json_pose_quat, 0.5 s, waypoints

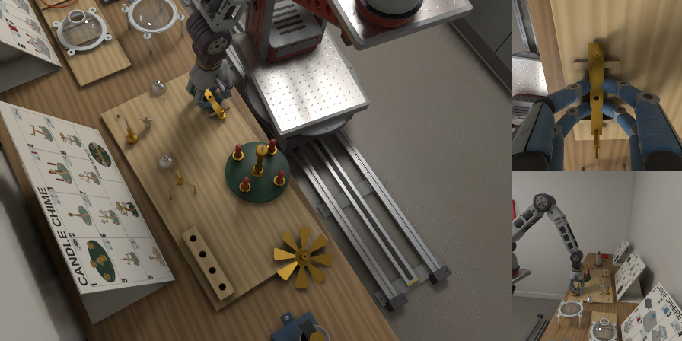R 289 -513 26, 0 0 -100, 16 -99 0, 12, tips 18 -14 146, 18 14 146, -18 13 146, -18 -15 146. Base. Camera 928 -747 1143, -34 22 -92, 39 92 7
{"arm": {"position": [0.289, -0.513, 0.026], "rotation": [0.002, 0.997, 0.078, 0.000], "gripper": 0.012, "thumb": [0.018, -0.014, 0.146], "index": [0.018, 0.014, 0.146], "middle": [-0.018, 0.013, 0.146], "ring": [-0.018, -0.015, 0.146]}, "base": [0.000, 0.000, 0.000]}

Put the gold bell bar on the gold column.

{"arm": {"position": [0.313, -0.512, 0.063], "rotation": [0.002, 0.998, 0.065, 0.000], "gripper": 0.000, "thumb": [0.018, 0.007, 0.136], "index": [0.018, -0.015, 0.131], "middle": [-0.018, -0.015, 0.131], "ring": [-0.018, 0.012, 0.132]}}
